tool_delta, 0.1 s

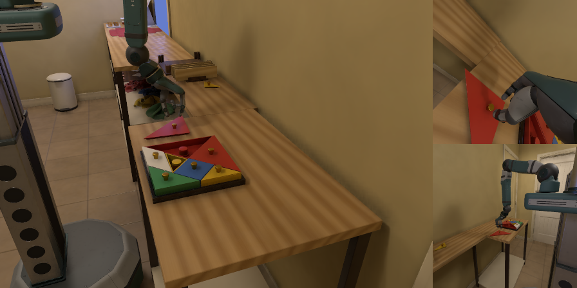R -157 463 1075, -3 99 -12, 98 5 17, 16, tips 15 25 125, 15 68 125, 7 43 74. Base. Camera 532, 0 48 88, 100 1 0

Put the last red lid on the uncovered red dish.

R502502522500500500499t500500500i500500501m500500500 B500500500
